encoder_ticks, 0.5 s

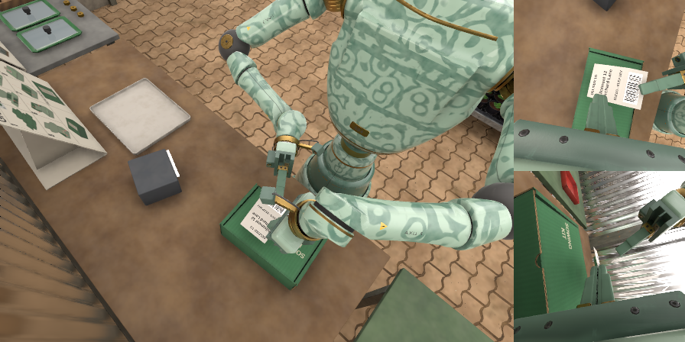R joints 51 40 -90 117 -27 -56 25, 480 -38 151, 84 52 -13, 15 1 99, 0. L joints 84 15 -79 67 118 -88 -12, 565 9 191, 2 -40 -92, -100 -5 0, 0. Torso joints 385. Base. Camera 776 90 773, -43 -29 -85, -65 75 7
2628,2503,1019,3374,1742,1406,2333,0,3007,2222,1144,2810,3390,1045,1910,0,385,0,0,2048

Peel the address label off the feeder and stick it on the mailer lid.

2618,2473,1011,3323,1703,1425,2356,0,2983,2189,1144,2776,3356,1081,1889,0,386,0,0,2048
